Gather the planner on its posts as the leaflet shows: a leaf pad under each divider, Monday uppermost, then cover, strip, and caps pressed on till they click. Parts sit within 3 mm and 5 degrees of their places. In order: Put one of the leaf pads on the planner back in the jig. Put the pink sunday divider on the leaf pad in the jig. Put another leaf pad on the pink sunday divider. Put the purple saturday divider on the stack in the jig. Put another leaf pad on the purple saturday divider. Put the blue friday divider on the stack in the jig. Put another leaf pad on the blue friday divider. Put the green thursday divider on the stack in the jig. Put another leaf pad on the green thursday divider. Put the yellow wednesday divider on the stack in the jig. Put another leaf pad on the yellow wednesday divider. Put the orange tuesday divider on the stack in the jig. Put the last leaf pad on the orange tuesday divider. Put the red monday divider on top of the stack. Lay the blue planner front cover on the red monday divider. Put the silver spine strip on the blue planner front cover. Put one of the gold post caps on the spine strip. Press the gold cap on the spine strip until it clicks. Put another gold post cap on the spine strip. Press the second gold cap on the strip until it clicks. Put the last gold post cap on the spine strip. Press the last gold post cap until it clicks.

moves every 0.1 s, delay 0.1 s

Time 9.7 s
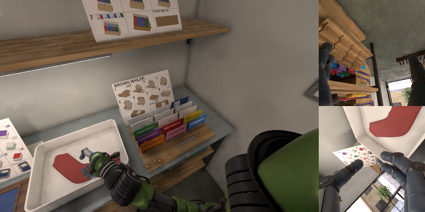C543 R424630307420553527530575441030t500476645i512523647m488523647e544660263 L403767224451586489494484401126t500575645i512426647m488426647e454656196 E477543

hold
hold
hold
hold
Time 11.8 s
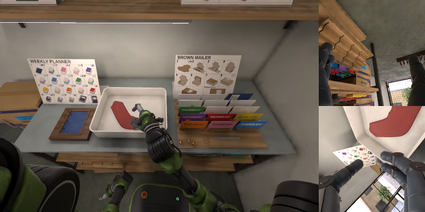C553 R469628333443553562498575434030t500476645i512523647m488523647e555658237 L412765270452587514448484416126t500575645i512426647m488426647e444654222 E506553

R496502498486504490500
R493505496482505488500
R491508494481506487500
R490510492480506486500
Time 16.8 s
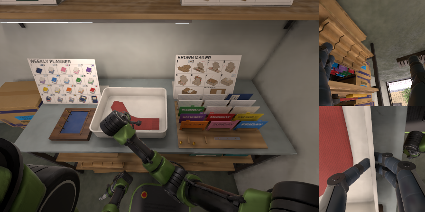C553 R457661326500600500499500400000t500491647i512508648m488508648e518646263 L412765270452587514448484416126t500575645i512426647m488426647e444654221 E506553

Rt500521487i500484491m500484491
Rt500522487i500483491m500483491
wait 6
R501498501
R501499502
R501499504
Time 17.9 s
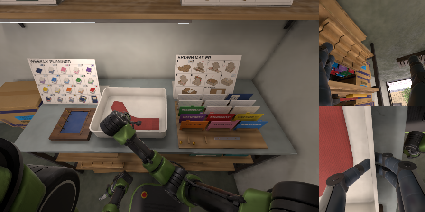C553 R457661326500600500499500400000t500493644i512507646m488507646e518646263 L412765270452587514448484416126t500575645i512426647m488426647e444654221 E506553

R501499503
hold
hold
hold
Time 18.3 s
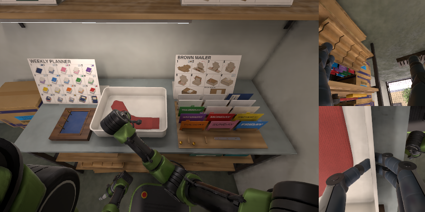C553 R457661327500600500499500400000t500493644i512507646m488507646e518645264 L412765270452587514448484416126t500575645i512426647m488426647e444654221 E506553

hold
hold
R501498499
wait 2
R501498504
R501498510
R502498517
R502499522
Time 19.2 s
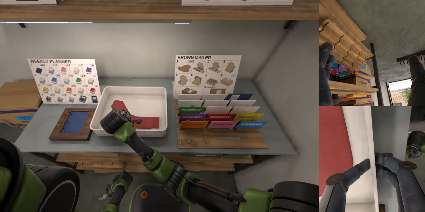C553 R457661329500600500499500400000t500493644i512507646m488507646e518645265 L412765270452587514448484416126t500575645i512426647m488426647e444654221 E506553

R502499527
R502499530
R502498535
R502498538
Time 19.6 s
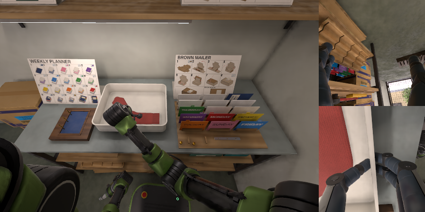C553 R457661337500600500499500400000t500493644i512507646m488507646e516642269 L412765270452587514448484416126t500575645i512426647m488426647e444654221 E506553

R502498540t500520489i500483491m500483491
R502499539
R503499537
R503498533
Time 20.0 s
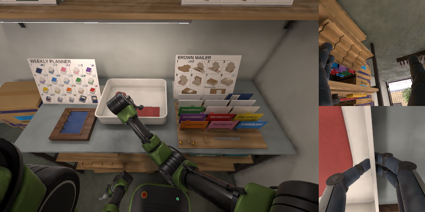C553 R458661350500600500499500400000t500493644i512507646m488507646e514638277 L412765270452587514448484416126t500575645i512426647m488426647e444654221 E506553

R502498529
R502498524
R502498520
R502498516
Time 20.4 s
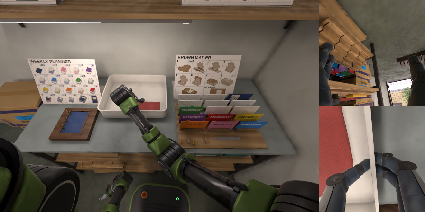C553 R458661361500600500499500400000t500493644i512507646m488507646e513633283 L412765270452587514448484416126t500575645i512426647m488426647e444654221 E506553

R501498510
R501499505
hold
hold
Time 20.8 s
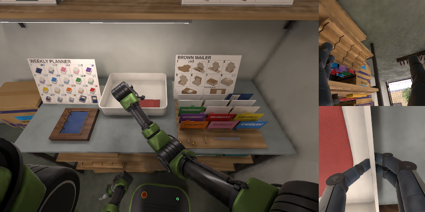C553 R458661365500600500499500400000t500493644i512507646m488507646e512631286 L412765270452587514448484416126t500575645i512426647m488426647e444654221 E506553

hold
R501498499t500515492i500487494m500487494
R501497499t500505498i500495498m500495498
R501494499t500499500i500501500m500501500
R500491499t500498500i500502500m500502500
R500485499t500497500i500503500m500503500
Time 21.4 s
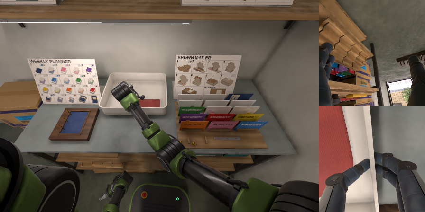C553 R458660366500600500499500400000t500491645i512508646m488508646e512631286 L412765270452587514448484416126t500575645i512426647m488426647e444654221 E506553

R500479498t500497500i500504500m500504500
R501471498t500492500i500508500m500508500
R503466499i500508500m500508500
R512460500500500503500t500494500
